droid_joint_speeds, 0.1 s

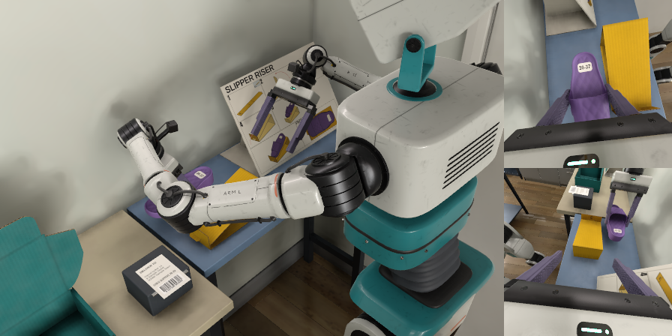R joints 50 22 -37 88 -97 89 -49, 497 -11 167, -6 71 -71, 100 8 -1, 126. L joints 65 36 -57 58 -92 85 -72, 595 242 84, 3 -43 -90, -100 -6 -1, 83. Torso joints 401. Base. Camera -398 766 964, 63 -49 -60, -65 -76 -6

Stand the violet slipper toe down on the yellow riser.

[-0.01, 0.00, 0.00, 0.02, 0.00, -0.01, 0.01, 0.02, -0.24, 0.53, 0.19, 1.13, 0.25, -0.02, 0.58, 0.36, 0.000, 0.000, 0.000, 0.00]
